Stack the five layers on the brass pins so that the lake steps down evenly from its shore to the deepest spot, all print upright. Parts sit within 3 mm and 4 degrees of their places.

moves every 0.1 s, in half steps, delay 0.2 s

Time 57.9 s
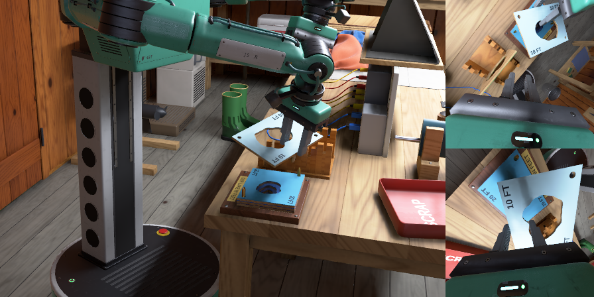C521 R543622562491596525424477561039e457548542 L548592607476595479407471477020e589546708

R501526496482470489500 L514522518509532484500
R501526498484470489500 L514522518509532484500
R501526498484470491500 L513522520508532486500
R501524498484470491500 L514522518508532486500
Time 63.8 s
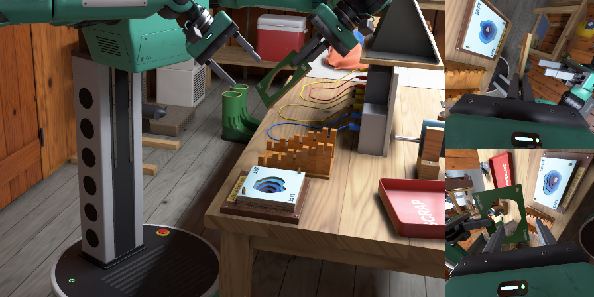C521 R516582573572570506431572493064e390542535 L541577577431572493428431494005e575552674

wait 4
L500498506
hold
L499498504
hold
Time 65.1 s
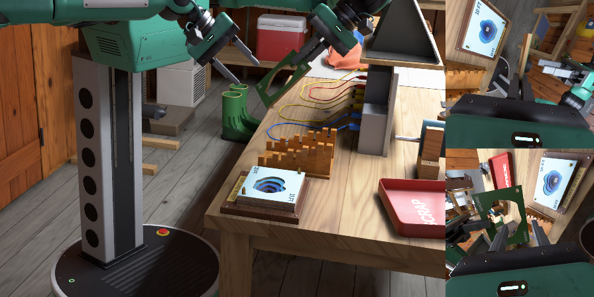C521 R518584572572569506431572493028e392543535 L541577577431572493428431494005e575552674

R530534490501502498500
R524528494
R521522500
R516514502
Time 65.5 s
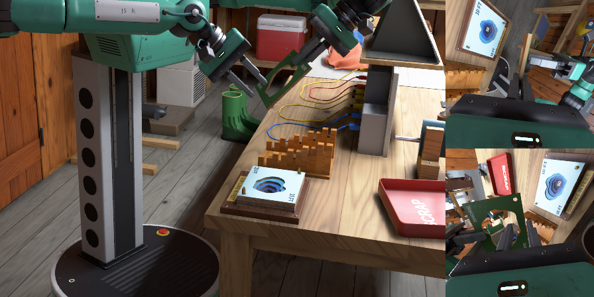C521 R525592569573569506432573494028e398545533 L542577577431572493428431494005e575552674

R511508505
R507504504
hold
hold
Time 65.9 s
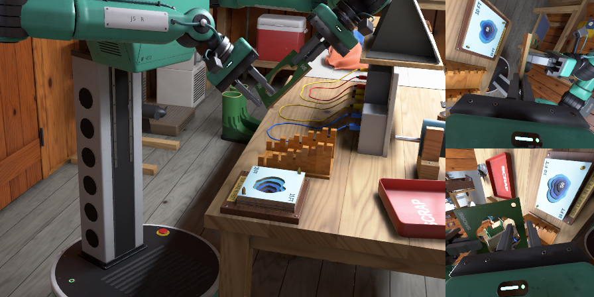C521 R528596569573568506432573494028e402546533 L541577577431572493428431494005e575552674

R499498504500500500472
hold
hold
hold
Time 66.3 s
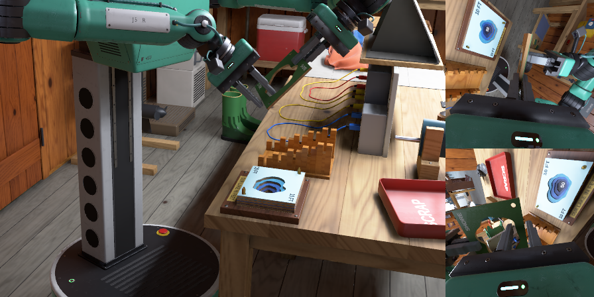C521 R528596569573569506432573494017e402546533 L541577577431572493428431494005e575552674

L499498504500500500515
hold
hold
hold
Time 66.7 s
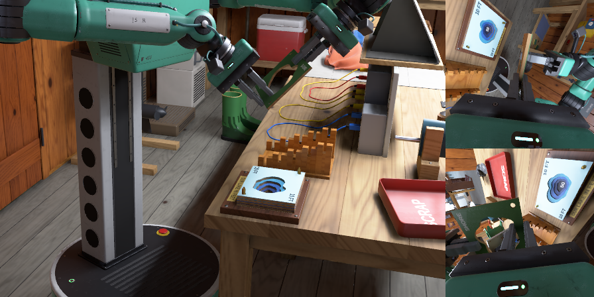C521 R528596569573569506432573494017e402546533 L541577577431572493428431494020e575552674

L501496502
L512484503
R498500501499500502500 L523472508
R497508497500502506500 L533466517
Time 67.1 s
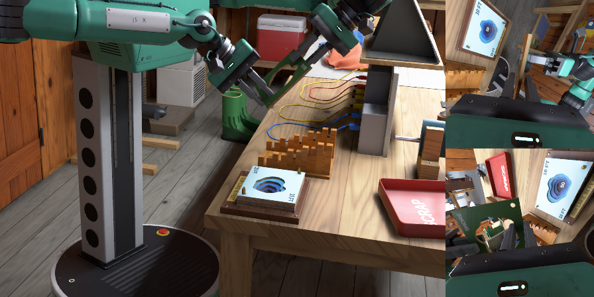C521 R528596569572569506432573494017e402546533 L543575577431572493428431494020e575552674

R493520494501506513500e516488500 L538466527
R489536489502510521500e523488498 L533478547e520492533
R486548482502512530500 L522490562499500502540e531502552
R485556479501512534500 L519496574499500502540e536506566
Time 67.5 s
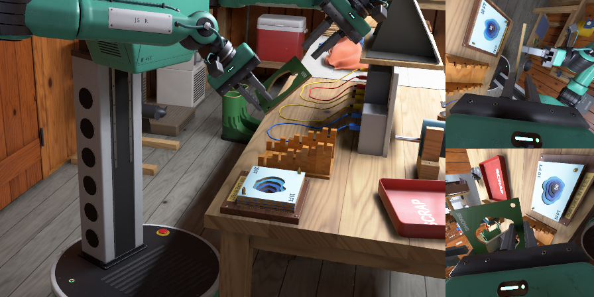C521 R526602566563577503423563499017e404544533 L550569585431572493428431494020e578549679

R483556479501514534500 L520500578500500500540
R481554478503514534500 L518498578500500500527
R481556480503514534500 L516500575
R483554485501514534500 L515500564
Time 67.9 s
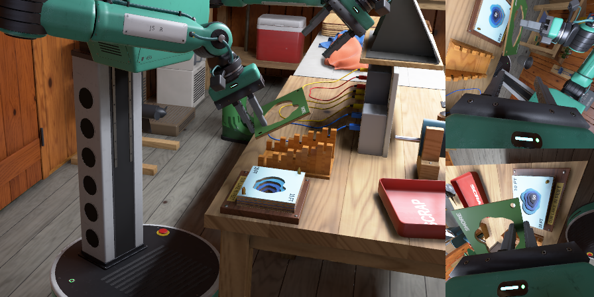C521 R523614562544590500411544507017e412544532 L554569599431572492428431494070e586550695

R486554490501514534500 L511498549
R489554495503514534500 L506498529
R490552499503514534500e567506506 L503498513
R491544502502512530500e564502510
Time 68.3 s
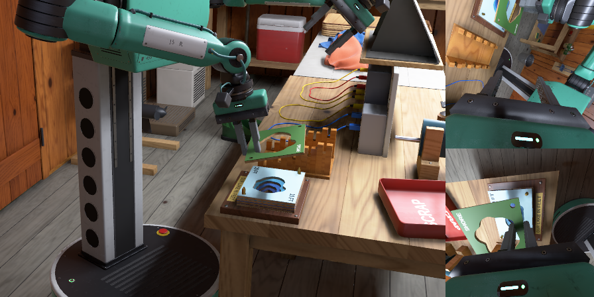C521 R520628559516599498403516519017e424545533 L557570610431572492428430494070e589551705

R493532502500508521500
R495518503501506513500
R497508503500504506500
R498502501
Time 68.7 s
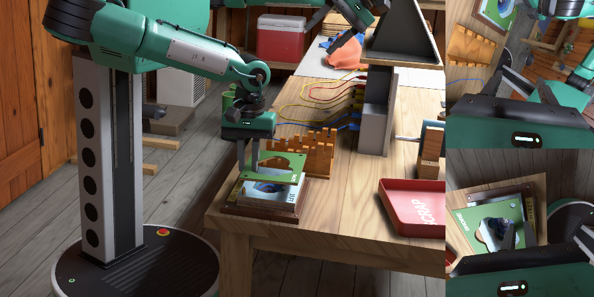C521 R519634559501600499403502525017e434546534 L557569610431572493428430494070e589552705

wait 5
L498498501
hold
hold
hold
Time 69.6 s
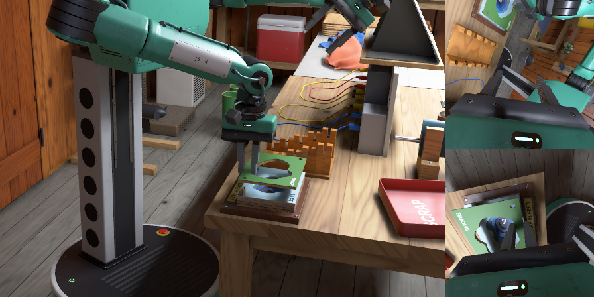C521 R518635559500600499403501526017e435546534 L557569610431572493428430494070e589552705

R499502502
R498508501
R498514501
R498518499502500501500
R499520502
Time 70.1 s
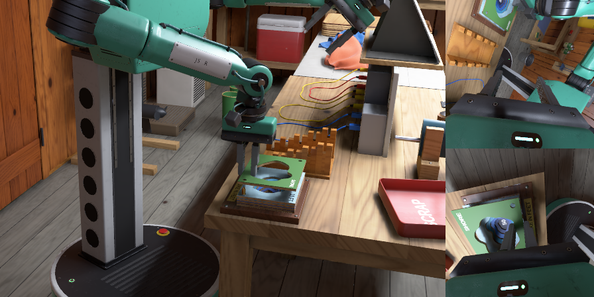C521 R518637559500600499403501526017e435547534 L557569610431572493428430494070e589552705

R499522502
R499516502
R499508502
hold
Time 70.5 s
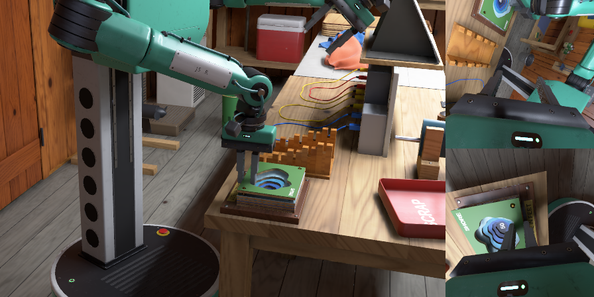C521 R518642559500600499403500526017e436550534 L557569610431572493428430494070e589552705

hold
hold
R499498502500500500510
R499498502500500500508
hold
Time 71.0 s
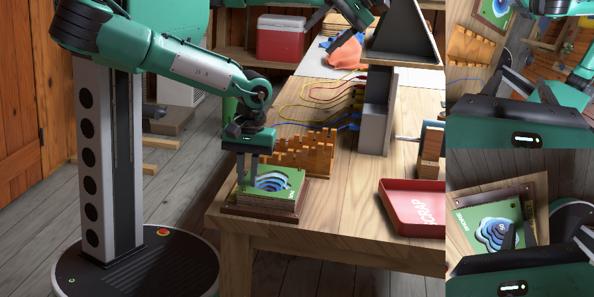C521 R518642558500600499403500526026e436550534 L557569610431572493428430494070e589552705

R498498501
R498492501
R498480501
R499462502
R501444502e501470502
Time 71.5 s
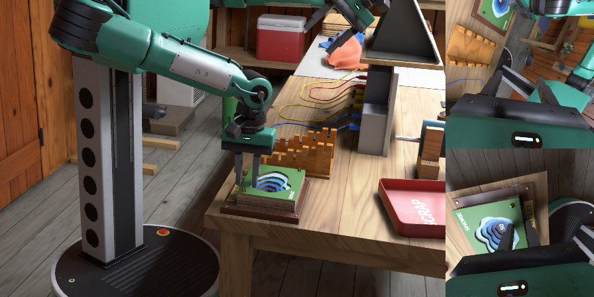C521 R518640558500600499403500526025e435549534 L557569610431572493428430494070e589552705

R509430507500500500540
R516426511498498499540
R520428512500500500540
R522432510500500500534
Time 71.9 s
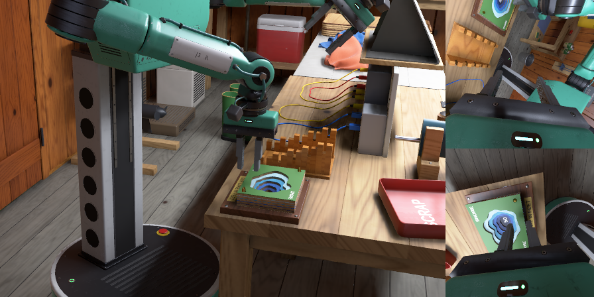C521 R520626559500600499403501525056e435542535 L557569610431572493428430494070e589552705

R518446509
R509466507
R503484503
hold
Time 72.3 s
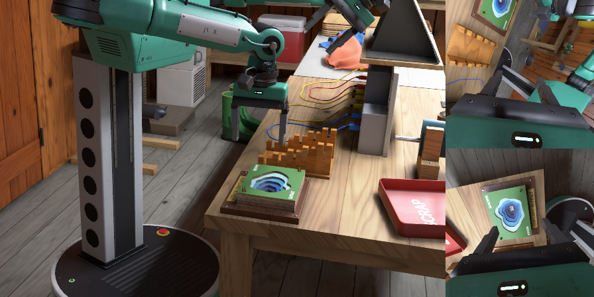C521 R524615561500600499403500525090e437538536 L557569610431572493428430494070e589552705

hold
hold
hold
hold
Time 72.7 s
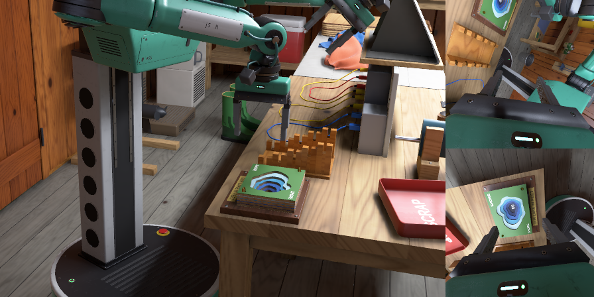C521 R524614561500600499403500525090e437538536 L557569610431572493428430494070e589552705

hold
hold
hold
hold
